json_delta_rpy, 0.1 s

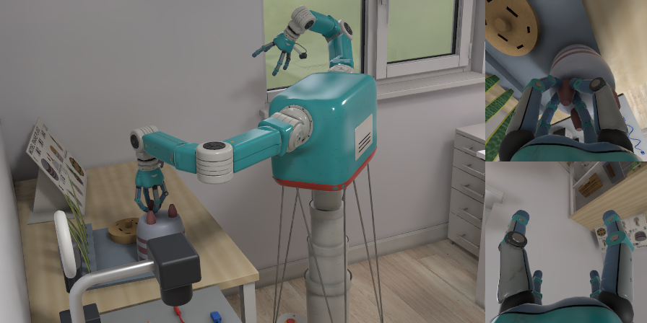R 328 -278 434, 65 1 -76, 53 72 46, 126, tips 0 -73 123, 72 0 123, 0 72 123, -72 0 123. L 363 505 157, 1 1 -100, -54 -84 -1, 20, tips 0 16 122, 16 0 122, 0 -17 122, -17 0 122. Base. Camera -674 1853 920, 44 -82 -35, -89 -46 -5

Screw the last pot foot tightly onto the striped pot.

{"left": {"position": {"x": -0.1, "y": 0.2, "z": 0.8}, "rotation": {"roll": 0.1, "pitch": -0.1, "yaw": -10.5}, "grip": 0.04}}
